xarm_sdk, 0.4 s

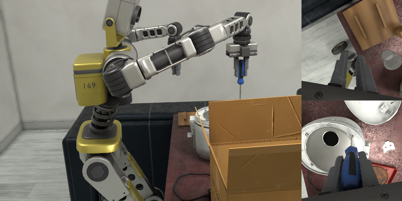R 516 26 324, -3 0 -100, 99 13 -3, 24. L 291 391 243, -1 0 -100, 69 -73 0, 15. Base. Camera 128 -1618 817, 1 94 -33, 100 -4 -7
right.set_servo_cartesian([516.3, 26.2, 324.0, -178.3, -0.3, 97.3])
right.set_gripper_position(185)
left.set_servo_cartesian([290.5, 390.6, 243.1, -179.8, 0.4, 43.5])
left.set_gripper_position(112)
base.move(0.0, 0.0, 0.0)

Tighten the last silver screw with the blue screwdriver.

right.set_servo_cartesian([515.1, 24.1, 324.4, -179.7, -1.3, 148.2])
right.set_gripper_position(0)
left.set_servo_cartesian([290.3, 390.5, 242.9, -179.8, 0.3, 43.5])
base.move(-0.1, 0.0, 0.0)
